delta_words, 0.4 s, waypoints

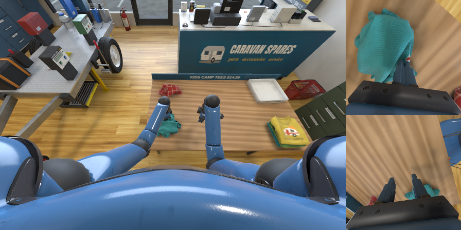R 196 693 380, 0 99 14, -34 13 -93, 45. L -53 817 437, 0 100 0, -34 0 94, 4. Base. Head 0 60. Camera 870, 0 87 50, 100 0 0

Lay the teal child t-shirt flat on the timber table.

R right 0 L right 1 down 1 near 2 close 2 E501500
